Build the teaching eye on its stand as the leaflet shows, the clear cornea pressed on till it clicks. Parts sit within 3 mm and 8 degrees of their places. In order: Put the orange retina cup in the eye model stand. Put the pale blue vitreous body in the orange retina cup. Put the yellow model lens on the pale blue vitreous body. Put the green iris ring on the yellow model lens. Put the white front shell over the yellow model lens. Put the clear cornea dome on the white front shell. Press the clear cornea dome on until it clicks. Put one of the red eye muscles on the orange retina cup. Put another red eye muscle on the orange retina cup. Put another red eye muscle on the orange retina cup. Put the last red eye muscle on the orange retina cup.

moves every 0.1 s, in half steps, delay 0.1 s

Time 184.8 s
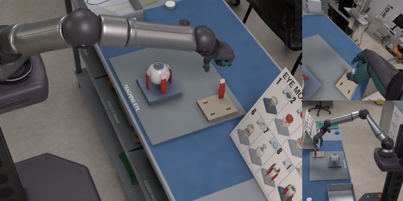C548 R552783544491599511581501559020t515522624i515572625m506543574r490540566l478539559e456702496

R542536481499542498500
R522532490
R508518494499510498500
hold
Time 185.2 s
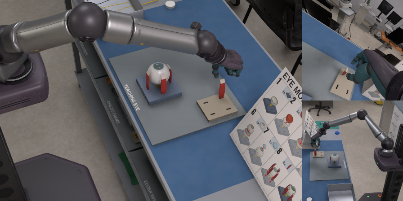C548 R560788540494599513592500539020t515522624i515572625m506543574r490540566l478539559e459702502

hold
hold
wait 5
R496516502
R499534503500502500500
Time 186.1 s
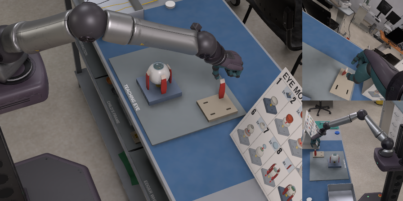C548 R560788540495599513592500538020t515522624i515572625m506543574r490540566l478539559e459702502

R498556501
R500566500
R497570499
R499562498
